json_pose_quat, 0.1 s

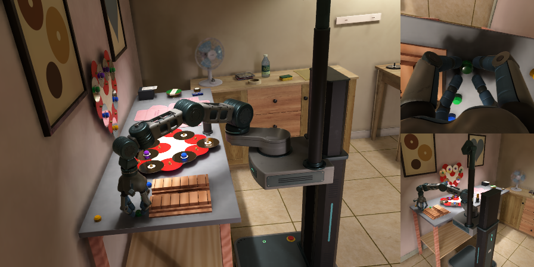R 651 255 20, 0 1 -100, 81 -59 0, 35, tips 0 -27 158, 27 0 158, 0 27 158, -27 0 157. Base. Camera 390 1329 793, -1 -91 -41, -100 5 -9
{"arm": {"position": [0.651, 0.255, 0.020], "rotation": [0.003, -0.892, -0.452, -0.001], "gripper": 0.035, "thumb": [0.000, -0.027, 0.158], "index": [0.027, 0.000, 0.158], "middle": [0.000, 0.027, 0.158], "ring": [-0.027, 0.000, 0.157]}, "base": [0.000, 0.000, 0.000]}

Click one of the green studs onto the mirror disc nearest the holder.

{"arm": {"position": [0.650, 0.255, 0.017]}}
